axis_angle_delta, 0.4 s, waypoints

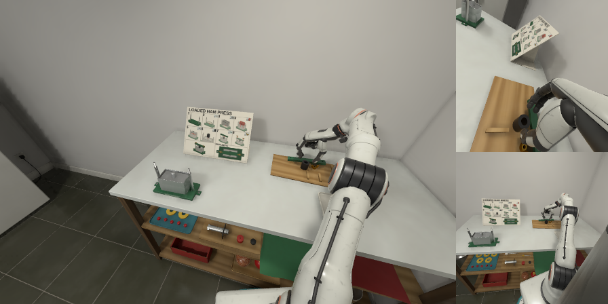R 700 -324 86, 0 1 -100, 73 68 0, 52, tips 21 30 177, 34 103 178, 9 103 178, -14 57 94, -31 55 84. Base. Camera 30 150 625, 81 -4 -59, -5 -100 0

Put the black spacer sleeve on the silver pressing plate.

position: -0.1 0.2 -3.4; rotation: -0.46 0.51 -0.72 0.4; gripper: 5.1; thumb: 0.0 0.0 0.0; middle: 0.0 0.1 0.0; ring: 0.0 0.0 0.0; little: 0.0 0.0 0.0
base: 0.0 0.0 0.0
